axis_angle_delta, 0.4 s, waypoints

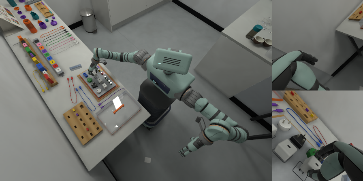R 397 -488 83, 0 0 -100, 100 -4 0, 22, tips 13 20 104, 20 55 105, 6 55 105. L 351 370 306, 0 0 -100, -100 0 0, 81, tips 13 10 103, 18 -89 104, 3 -90 105. Base. Camera 596 174 1019, -34 -28 -90, -72 69 6

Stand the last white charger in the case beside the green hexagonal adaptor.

right position: 0.0 0.2 -1.3; rotation: 0.81 -0.09 0.57 0.9; gripper: 0.7; thumb: 0.3 2.6 -0.9; index: -0.2 -1.4 -0.5; middle: -0.1 -1.2 -0.5
left position: 0.0 0.0 0.0
base: 0.0 0.0 0.0
